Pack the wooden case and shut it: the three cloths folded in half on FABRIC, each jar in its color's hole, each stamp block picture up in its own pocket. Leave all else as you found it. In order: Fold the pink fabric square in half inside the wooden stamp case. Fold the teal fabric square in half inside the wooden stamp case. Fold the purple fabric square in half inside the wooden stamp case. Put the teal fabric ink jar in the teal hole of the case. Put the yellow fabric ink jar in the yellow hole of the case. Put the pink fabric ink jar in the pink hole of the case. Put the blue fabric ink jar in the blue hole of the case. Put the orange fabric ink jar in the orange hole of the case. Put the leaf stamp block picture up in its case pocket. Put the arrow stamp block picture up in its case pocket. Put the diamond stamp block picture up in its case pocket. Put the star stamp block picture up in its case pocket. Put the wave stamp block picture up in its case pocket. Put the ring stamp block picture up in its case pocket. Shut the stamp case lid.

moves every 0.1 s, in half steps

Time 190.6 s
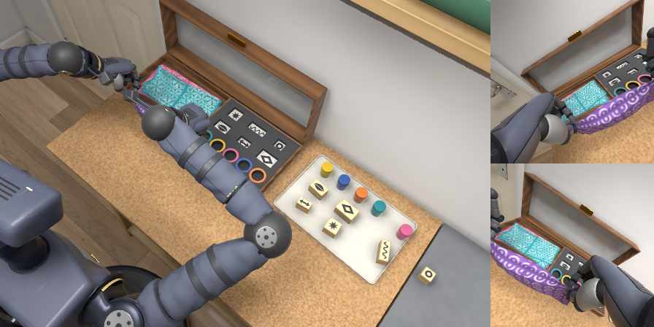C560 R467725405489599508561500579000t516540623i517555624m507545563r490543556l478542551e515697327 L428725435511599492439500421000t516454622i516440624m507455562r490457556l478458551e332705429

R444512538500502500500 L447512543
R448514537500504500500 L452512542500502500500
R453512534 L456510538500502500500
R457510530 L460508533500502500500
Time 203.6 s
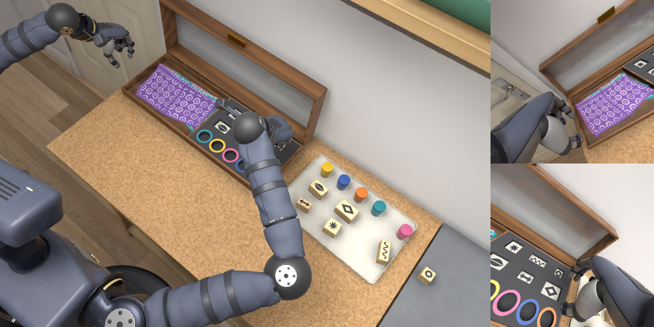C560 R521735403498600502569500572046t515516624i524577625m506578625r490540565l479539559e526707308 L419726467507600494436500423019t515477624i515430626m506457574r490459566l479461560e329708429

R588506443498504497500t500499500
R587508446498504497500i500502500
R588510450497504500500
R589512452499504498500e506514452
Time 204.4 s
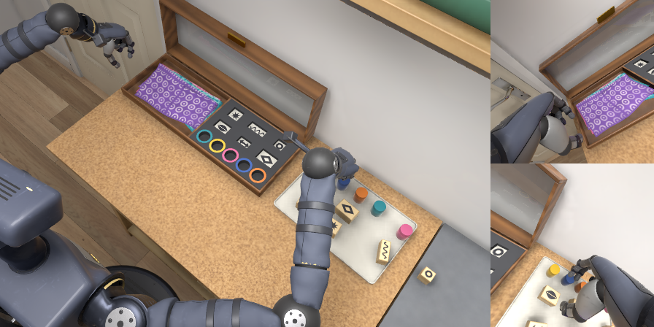C560 R563741382499600500573501568048t515516624i524578625m506579625r490540566l479539560e530714289 L419726467507600494436500423019t515477624i515430626m506457574r490459566l479461560e329708429

R595518463500504500500
R595518463500504497500
R592518465500506497500
R586518467
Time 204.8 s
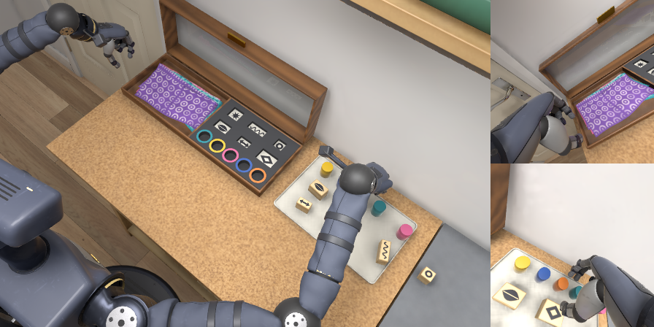C560 R583745374499600500575501566048t515516624i524578625m506579625r490540566l479539560e530716288 L419726467507600494436500423019t515477624i515430626m506457574r490459566l479461560e329708429

R572516473500504500500
R560512477
R542508483
R527504489
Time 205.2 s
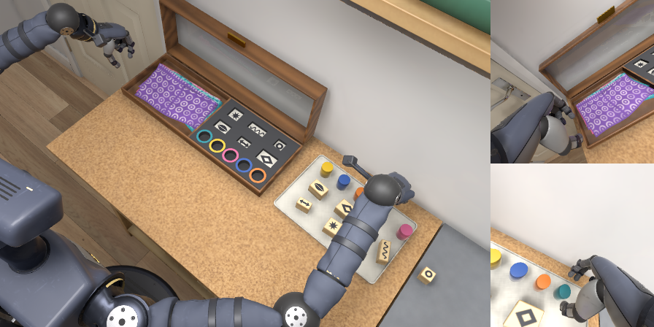C560 R594747369499600500576501565048t515516624i524578625m506579625r490540566l479539560e530717291 L420726467507600494436500423019t515477624i515430626m506457574r490459566l479461560e329708429

R512500496
R504500499
hold
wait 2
R500510500500502500500
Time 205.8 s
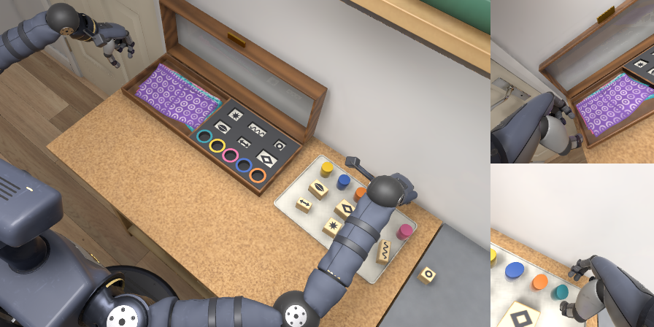C560 R595747369500600500576501565048t515516624i524578625m506579625r490540566l479539560e530717291 L419726467507600494436500423019t515477624i515430626m506457574r490459566l479461560e329708429

R500522500
R501534502
R503538500502500499500
R501534502
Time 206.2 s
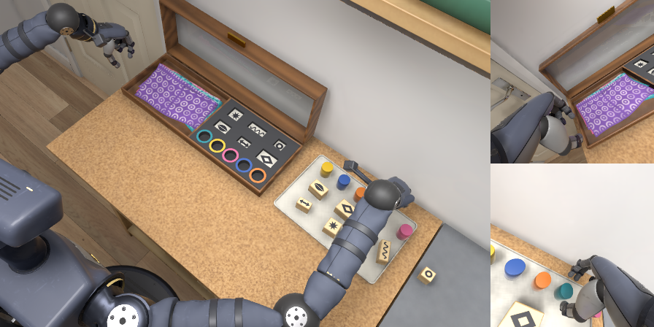C560 R595753369500600500577501564048t515516624i524578625m506579625r490540566l479539560e531720290 L419726467507600494436500423019t515477624i515430626m506457574r490459566l479461560e329708429

R501526502
R501514502
hold
hold
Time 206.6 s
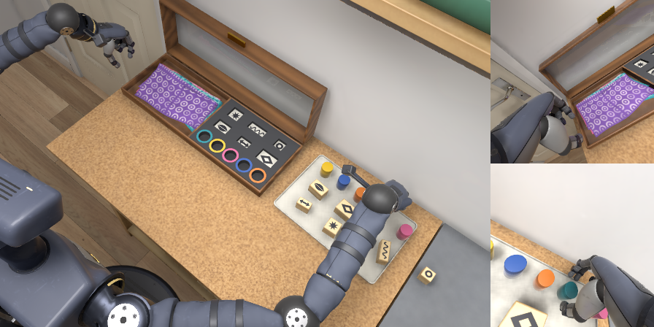C560 R596757370500600500577500564048t515516624i524578625m506579625r490540566l479539560e531721290 L419726467507600494436500423019t515477624i515430626m506457574r490459566l479461560e329708429

hold
Rt500505500i500495500m500496500
hold
Rt500505500i500495500m500496500
Rt500504500i500495500m500496500
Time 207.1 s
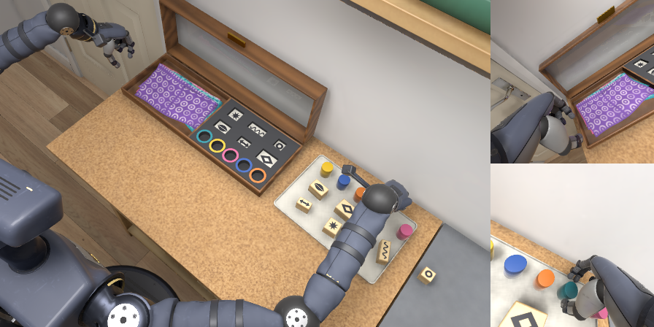C560 R596757370500600500577500564038t515520624i524573625m506575625r490540566l479539560e531721290 L419726467507600494436500423019t515477624i515430626m506457574r490459566l479461560e329708429

Rt500503500i500495500m500496500
Rt500503500i500495500m500496500
Rt500504500i500495500m500496500
Ri500495500m500496500
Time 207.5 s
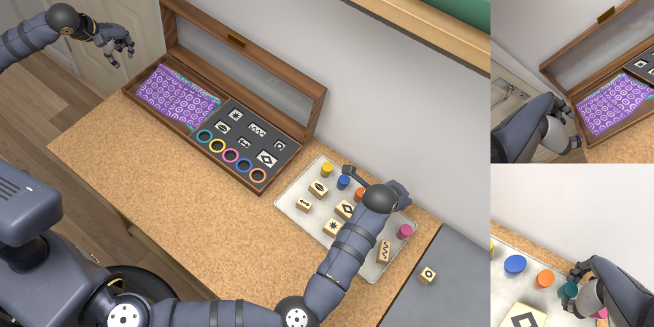C560 R596757370500600500577500564029t515524624i524567625m506569625r490540566l479539560e531721290 L419726467507600494436500423019t515477624i515430626m506457574r490459566l479461560e329708429

Rt500504500i500495500m500496500
Rt500499500i500499500m500496500
Rm500496500
Rt501507499i499496499m500499500r500500499l500500499
Rt501515497i499493498m500497498r500500497l501500497
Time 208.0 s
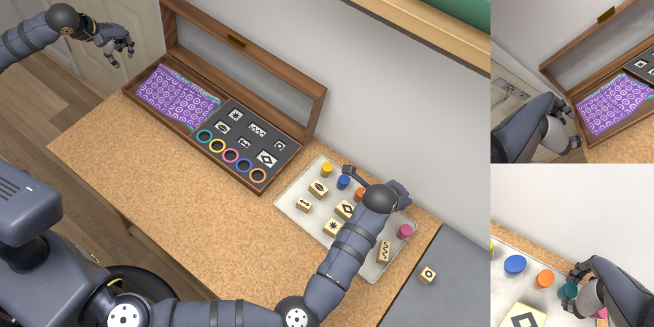C560 R596757370500600500577500564027t515523624i524565625m506566625r490540566l479539560e531721290 L419726467507600494436500423019t515477624i515430626m506457574r490459566l479461560e329708429

Rt501512498i499495499m500499499
Rt501512497i499494498m500496498r500500497l501501497
Ri499493498r500500497l501500497
Rt501513497i499492498m500494498
Rr500500497l500500498
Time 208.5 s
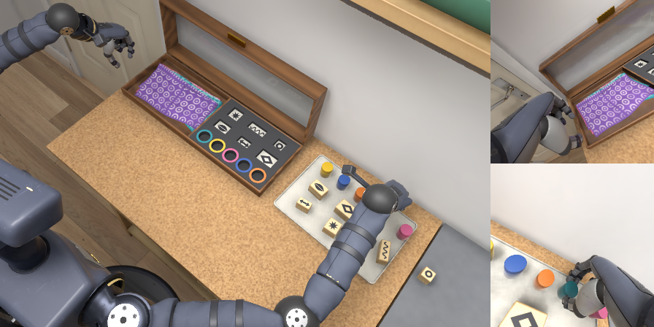C560 R596757370500600500577500564025t515526624i524565625m506567625r490540561l479539555e531721290 L419726467507600494436500423019t515477624i515430626m506457574r490459566l479461560e329708429

Rr500500497l500500498
Rl500500498
Rr500501497l500501498
R499492498
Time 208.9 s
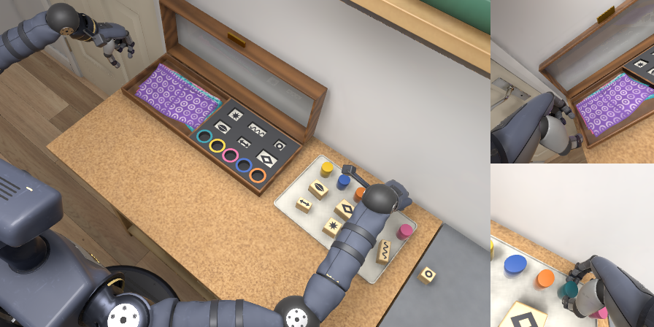C560 R596757370500600500577500564025t515526624i524564625m506567625r490540559l479539553e531721290 L419726467507600494436500423019t515477624i515430626m506457574r490459566l479461560e329708429

R499482498l500501499
R500466500
R500450500t501514497r500501499l500501499
R488438504499500498500
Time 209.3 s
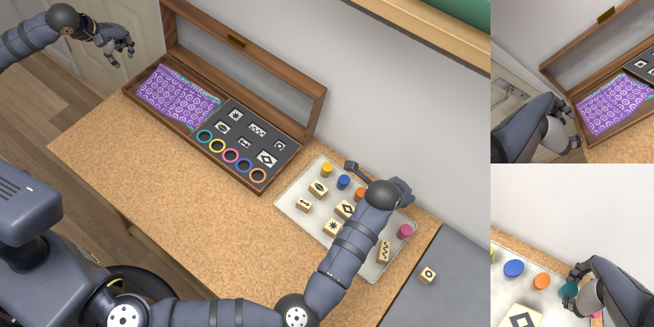C560 R596751370500600501577500564024t515526624i524564626m506567625r490541557l478541552e531719291 L420726467507600494436500423019t515477624i515430626m506457574r490459566l479461560e329708429

R468436511e496468501
R445448520i499492498r499502499
R421470528
R406490532
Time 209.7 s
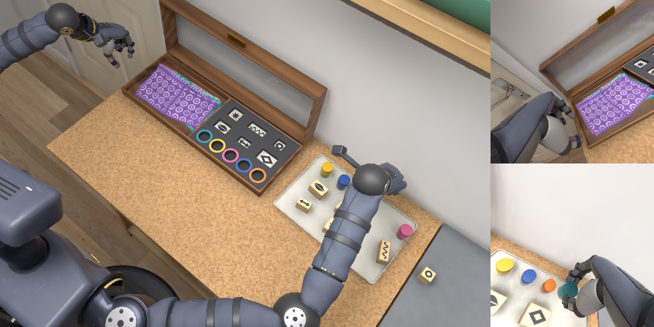C560 R585740373501600500577499564024t515526624i524564626m506567625r490543556l478541551e530714289 L419726467507600494436500423019t515477624i515430626m506457574r490459566l479461560e329708429

R401496535t502516496i498491498m500493498
R400496534t502517495i498490497
R400496534
R401496535
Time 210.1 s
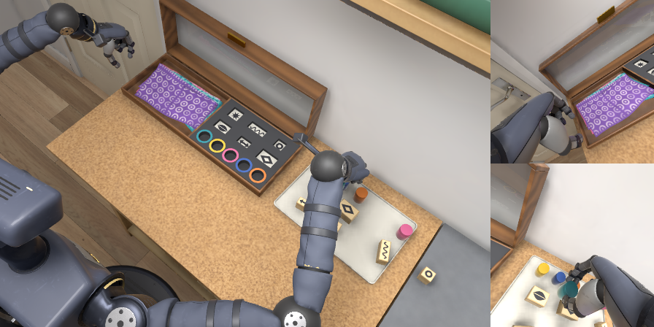C560 R564740380501600500577499564024t515526624i524564626m506567625r490543556l478541551e530714288 L419726467507600494436500423019t515477624i515430626m506457574r490459566l479461560e329708429

R402496537m500492497
R401498538e496482528
R402498540
R404498543
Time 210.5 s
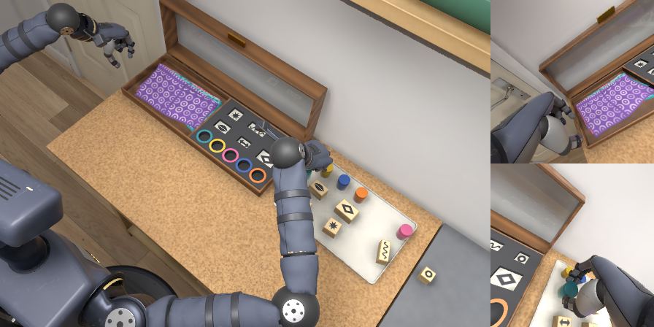C560 R543739388501600500577499564024t515526624i524564626m506566625r490543556l478541551e529710294 L419726467507600494436500423019t515477624i515430626m506457574r490459566l479461560e329708429

R406500544
R405500547
R406502549
R408502550
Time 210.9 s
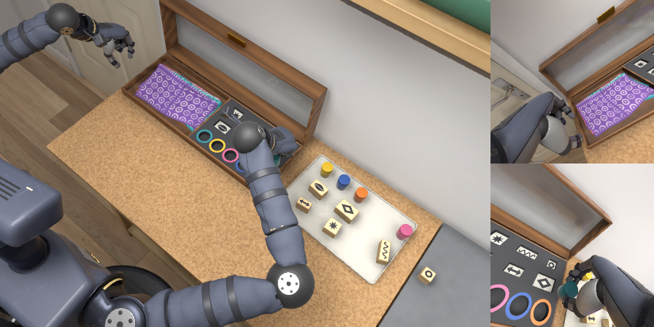C560 R522739398501600500577499564024t515526624i524564626m506566625r490543556l478541551e527707306 L419726467507600494436500423019t515477624i515430626m506457574r490459566l479461560e329708429

R409502552
R410504554
R411504555e464480575
R411504555
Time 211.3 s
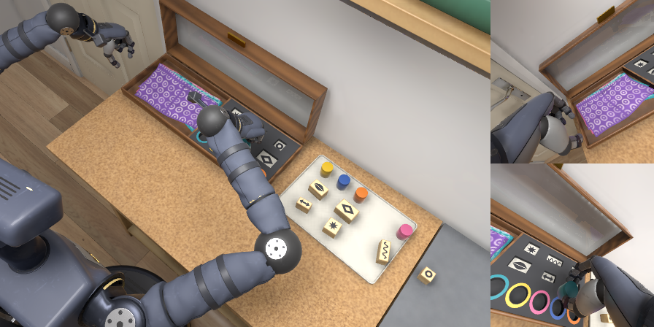C560 R505740408501600500577500564024t515526624i524564626m506566625r490543556l478541551e521704322 L419726467507600494436500423019t515477624i515430626m506457574r490459566l479461560e329708429

R410502554
R412504552
R414504553
R427512543
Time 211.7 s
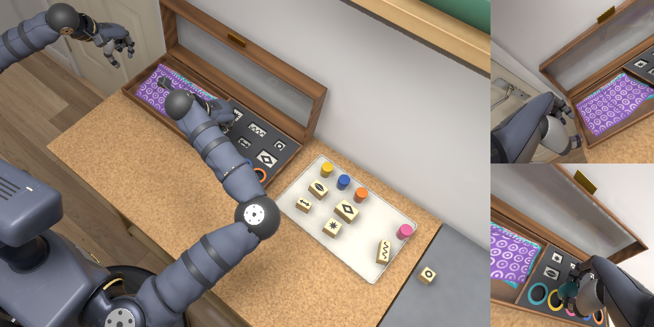C560 R484741421501600500577500564024t515526624i524564626m506566625r490543556l478541551e510702338 L419726467507600494436500423019t515477624i515430626m506457574r490459566l479461560e329708429

R449526529
R472532516
R490530507
R498520501501500502500
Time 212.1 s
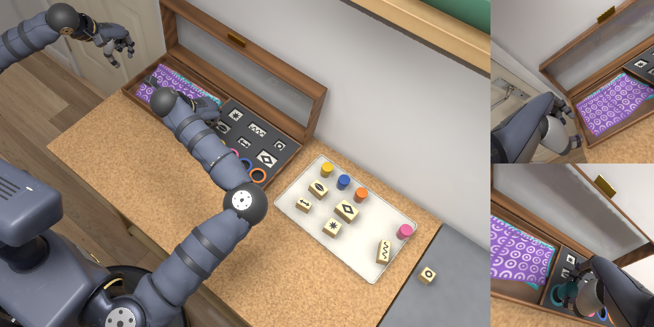C560 R477747425501600500577500564024t515526624i524564626m506566625r490543556l478541551e506704344 L419726467507600494436500423019t515477624i515430626m506457574r490459566l479461560e329708429

hold
R502502499
hold
hold
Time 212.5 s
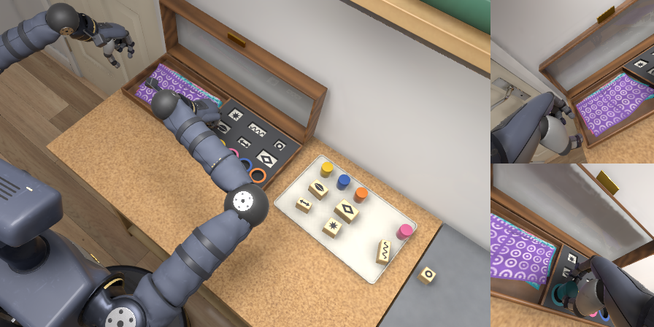C560 R477748425500600500577500564024t515526624i524564626m506566625r490543556l478541551e506704344 L419726467507600494436500423019t515477624i515430626m506457574r490459566l479461560e329708429

hold
R499500498
R497502500
R499506498
R499508498
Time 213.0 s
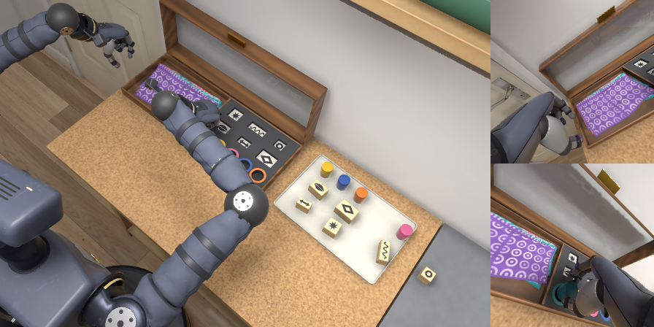C560 R477749425500600500577500564024t515526624i524564626m506566625r490543556l478541551e506705344 L419726467507600494436500423019t515477624i515430626m506457574r490459566l479461560e329708429

R499510498
R500510500
R500510500
R500510500
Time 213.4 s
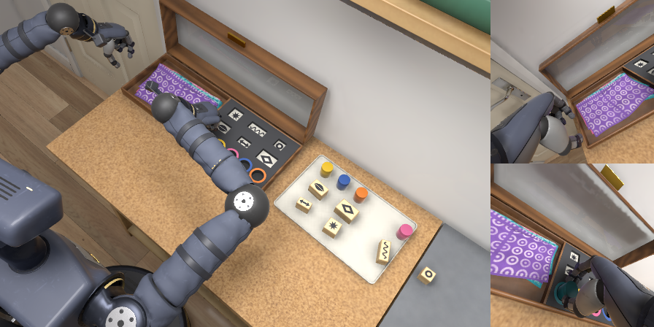C560 R477751425500600500577500564024t515526624i524564626m506566625r490543556l478541551e506706344 L419726467507600494436500423019t515477624i515430626m506457574r490459566l479461560e329708429

R500510500
R500510500
R500510500
R502510499
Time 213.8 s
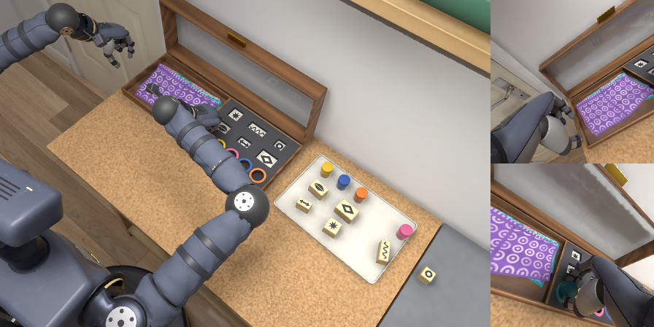C560 R477754425500600500577500564024t515526624i524564626m506566625r490543556l478541551e507707344 L419726467507600494436500423019t515477624i515430626m506457574r490459566l479461560e329708429

R500510497
R499510498
R500510500
hold
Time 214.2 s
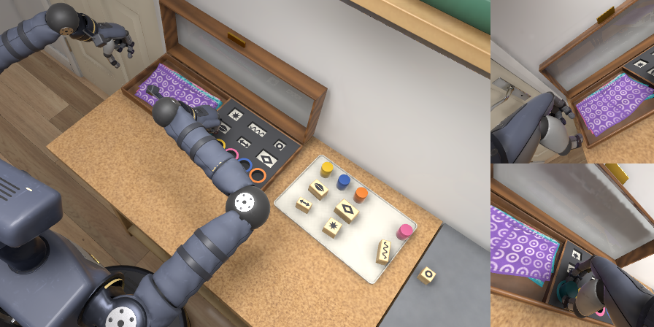C560 R477754425500600501577499564024t515526624i524564625m506566625r490543556l478541551e507707344 L419726467507600495436500423019t515477624i515430626m506457574r490459566l479461560e329708429

R500500500
hold
hold
hold
hold
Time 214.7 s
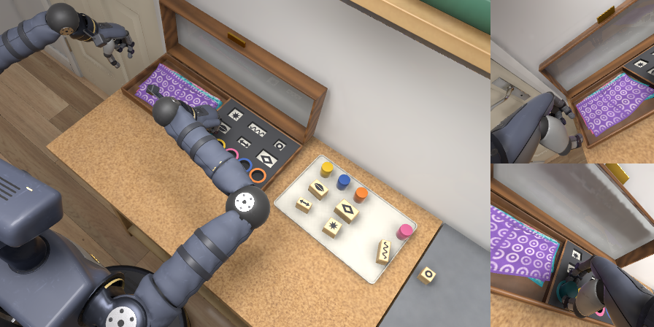C560 R477754425500600500577500564024t515526624i524564625m506566625r490543556l478541551e507707344 L419726467507600494436500423019t515477624i515430626m506457574r490459566l479461560e329708429

hold
Rt502513497i499494498m500495498
Rt500504500i500498500m500499500
Rt500499500i500501500m500501500
Rt500498500i500502500m500502500
Rt500497500i500503500m500503500
Rt500496500i500505500m500504500
Rt500491500i500512500m500510500r500499502l501498503
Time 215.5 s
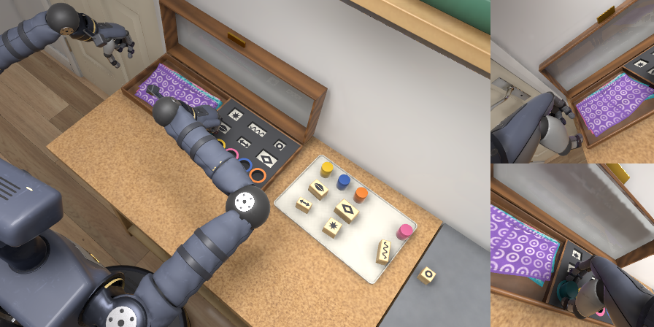C560 R477755425500600500577500564032t515522625i524568626m506570625r490543556l478541551e507707344 L419726467507600494436500423019t515477624i515430626m506457574r490459566l479461560e329708429

Rt500493500m500508500r500498506l501498505
Rt500496500i500507500r500499504l500499504
Rr500497504l500500502
Rr500499505l500500502
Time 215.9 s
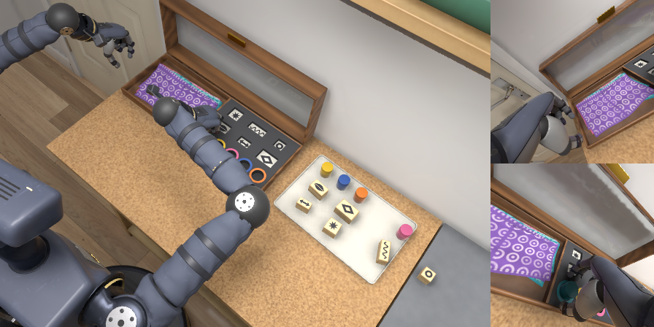C560 R477755425500600500577500564047t515516625i524578626m506578625r490541561l478540555e507707344 L419726467507600494436500423019t515477624i515430626m506457574r490459566l479461560e329708429

hold
hold
R500490500r500500502l500500502
R500476500r500500501
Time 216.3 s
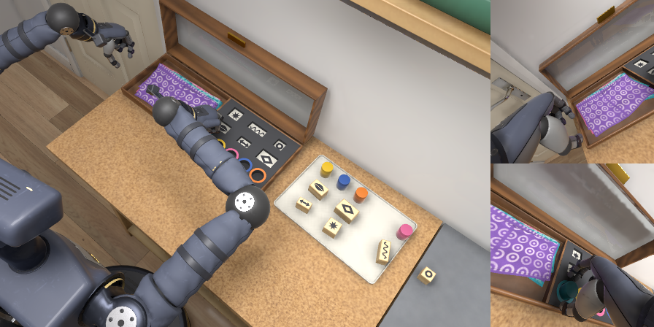C560 R477754425500600500577500564047t515516625i524578626m506578625r490540565l478539557e507707344 L419726467507600494436500423019t515477624i515430626m506457574r490459566l479461560e329708429

R500460500
R506448495l501500501
R529452483
R555462470
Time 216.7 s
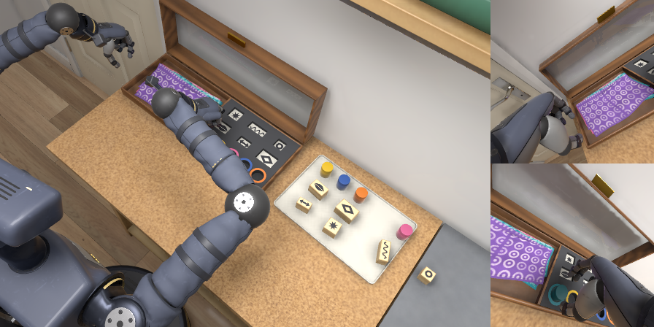C560 R479744424500600500577500564047t515516625i524578626m506578625r490540566l479539559e507703342 L419726467507600494436500423019t515477624i515430626m506457574r490459566l479461560e329708429

R574478459
R583492454
R588498453
R588498453
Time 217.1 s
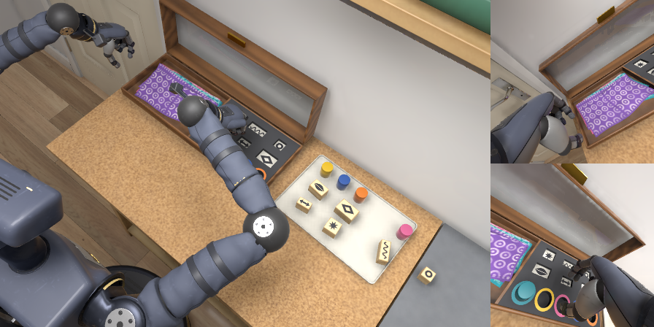C560 R496742415500600500577500564047t515516625i524578626m506578625r490540566l479539559e517703328 L419726467507600494436500423019t515477624i515430626m506457574r490459566l479461560e329708429

R586498452
R586498452
R588498453
R588498453
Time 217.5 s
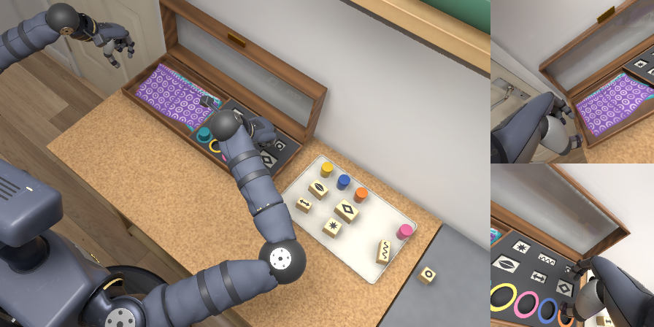C560 R515741405500600500577500564047t515516625i524578626m506578625r490540566l479539559e524706314 L419726467507600494436500423019t515477624i515430626m506457574r490459566l479461560e329708429

R588500458
R591502464
R596504474
R597506486
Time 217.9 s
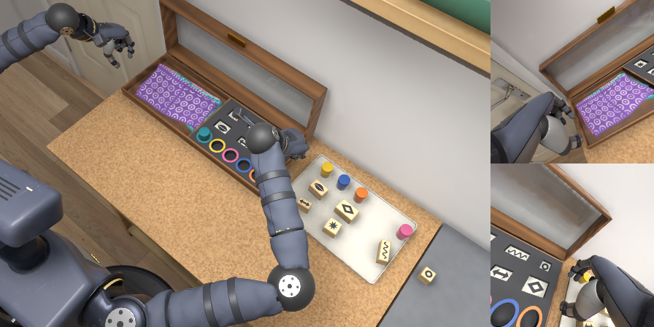C560 R534741397500600500576500564047t515516625i524578626m506578625r490540566l479539559e528710303 L419726467507600494436500423019t515477624i515430626m506457574r490459566l479461560e329708429

R598508496
R596510504
R592514508
R581520511
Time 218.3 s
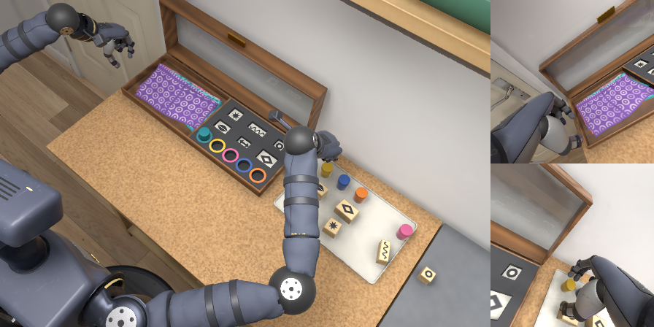C560 R553743397500600500577501564047t515516625i524578626m506578625r490540566l479539559e529713303 L419726467507600494436500423019t515477624i515430626m506457574r490459566l479461560e329708429

R557532509
R532542506
R511544502
R503540500
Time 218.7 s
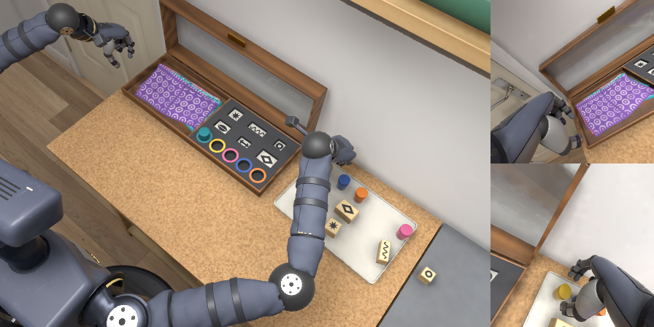C560 R563752399500600500577500564047t515516625i524578626m506578625r490540566l479539559e529716305 L419726467507600494436500423019t515477624i515430626m506457574r490459566l479461560e329708429

R500532500500500500500
R500524500
R500514500
hold
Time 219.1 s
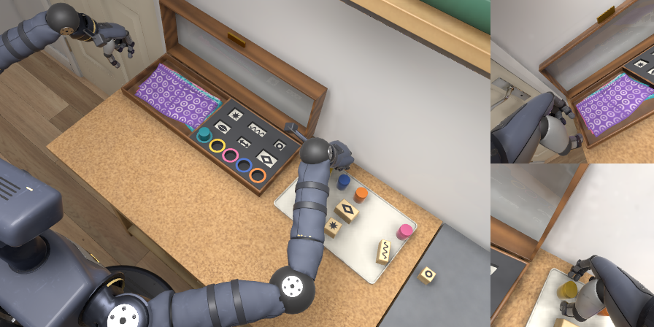C560 R563757399500600500577500564047t515516625i524578626m506578625r490540566l479539559e529718304 L419726467507600494436500423019t515477624i515430626m506457574r490459566l479461560e329708429

hold
hold
Rt500505500i500494500m500495500
hold
Rt500505500i500494500
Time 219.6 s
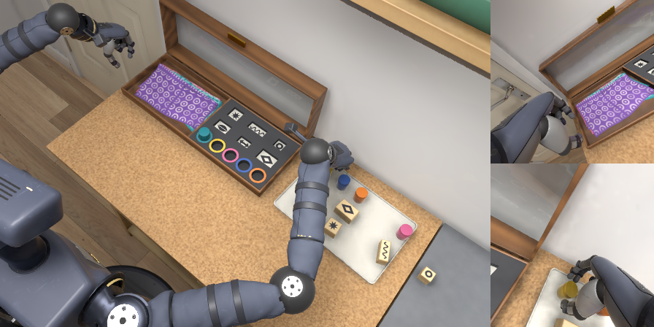C560 R564757399500600500577500564038t515520625i524573626m506573625r490540566l479539559e529718304 L419726467507600494436500423019t515477624i515430626m506457574r490459566l479461560e329708429

Rt500505500i500493500m500495501
Rt500505500i500494500
Rt500505500i500493500m500495500
Rt500505500i500493500m500494500
